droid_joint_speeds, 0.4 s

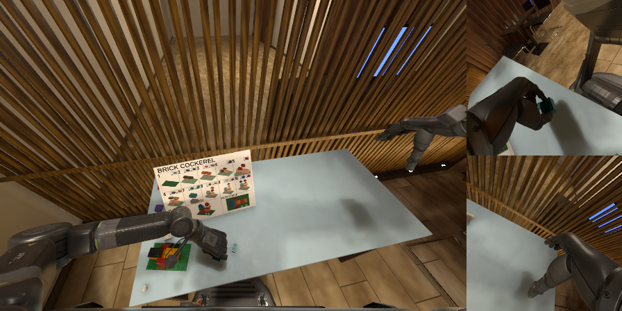R joints 31 101 -22 110 -88 60 -162, 394 -469 444, 0 0 -100, 100 0 0, 96, tips 15 -12 123, 21 106 124, 4 106 125, -13 107 122, -28 104 102. L joints 38 44 -85 114 73 -48 -47, 208 59 81, -5 -3 -100, 28 96 -4, 13, tips 15 -28 124, 16 -68 125, 7 -44 67, -10 -40 59, -21 -40 53. Torso joints 385. Base. Head 0 46. Camera 71 -2 759, 70 0 -72, 0 -100 0

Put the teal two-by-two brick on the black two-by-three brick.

[0.00, 0.00, -0.01, -0.01, 0.01, 0.00, -0.01, 0.00, 0.000, 0.000, 0.000, 0.000, 0.000, 0.000, 0.000, 0.000, 0.000, 0.000, 0.000, 0.000, 0.000, 0.000, 0.000, -0.08, 0.74, 0.24, 0.00, 0.96, 0.04, -0.87, 1.00, -0.003, 0.026, 0.013, -0.005, -0.024, 0.014, 0.000, -0.003, -0.007, -0.002, -0.004, -0.005, -0.001, -0.001, -0.004, 0.000, 0.000, 0.000, 0.000, 0.00, 0.00]
